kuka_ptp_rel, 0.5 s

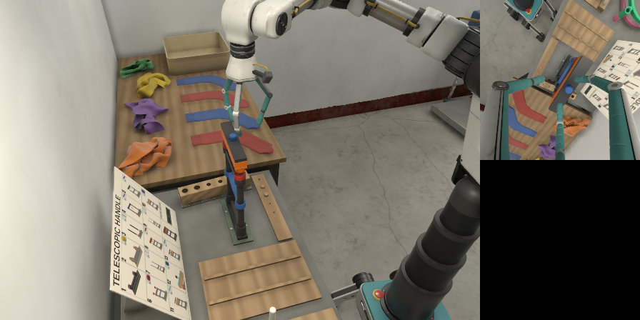R joints 114 40 -105 95 107 -89 43, 612 -209 417, 0 -1 -100, 99 17 0, 73, tips 0 -44 200, 37 21 200, -37 21 200. Torso joints 444. Base. Camera 681 567 951, -5 -76 -65, -100 9 -2

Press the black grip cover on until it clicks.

PTP_REL {A1 4.66, A2 3.23, A3 2.84, A4 10.08, A5 3.74, A6 -2.84, A7 8.02}
GRIP(90.0)
SET_thumb({thumb_x 0.0, thumb_y -2.7, thumb_z 0.0})
SET_index({index_x 2.7, index_y 1.6, index_z 0.0})
SET_middle({middle_x -2.8, middle_y 1.3, middle_z 0.0})
